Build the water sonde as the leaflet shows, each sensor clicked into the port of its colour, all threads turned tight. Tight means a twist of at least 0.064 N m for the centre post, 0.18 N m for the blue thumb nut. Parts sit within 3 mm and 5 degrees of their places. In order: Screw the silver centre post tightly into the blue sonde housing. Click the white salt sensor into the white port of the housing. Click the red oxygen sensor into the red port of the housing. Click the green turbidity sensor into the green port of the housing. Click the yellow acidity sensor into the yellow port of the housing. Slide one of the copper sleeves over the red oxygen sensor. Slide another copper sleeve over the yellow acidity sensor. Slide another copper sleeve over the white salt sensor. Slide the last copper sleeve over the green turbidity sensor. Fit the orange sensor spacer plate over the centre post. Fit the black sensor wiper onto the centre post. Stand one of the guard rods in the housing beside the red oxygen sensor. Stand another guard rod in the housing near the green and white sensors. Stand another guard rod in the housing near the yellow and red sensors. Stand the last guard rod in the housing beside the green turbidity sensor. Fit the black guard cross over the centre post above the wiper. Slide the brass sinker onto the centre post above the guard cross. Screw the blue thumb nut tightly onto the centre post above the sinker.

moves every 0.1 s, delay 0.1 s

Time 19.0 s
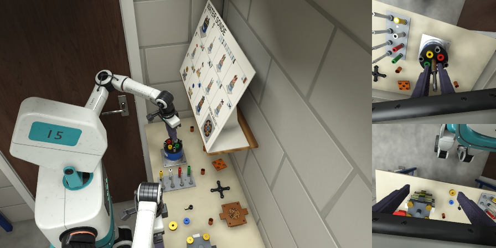C546 R477753358500600500475500597128e468699284 L487777491504600504441500581021e415711517

L499500499498457502500
L500499500500449500500
L500500500500448500500e499493498
L500501500500447500500
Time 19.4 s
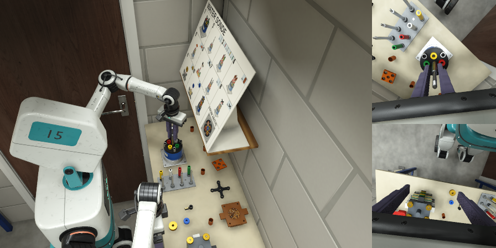C546 R477753358500600500475500597128e468698284 L487777491500600500405500530021e416708515

L500500500500447500500
L500500500500447500500
L500500500501447500500e500501500
L500500500501447500500
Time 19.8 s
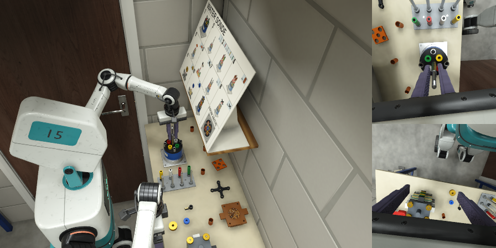C546 R477753358500600500475500597128e469698284 L487777491500600500413500451021e416707515

L500500501500450500500
L500499500500469499500
L500500500
L500500500500499500500
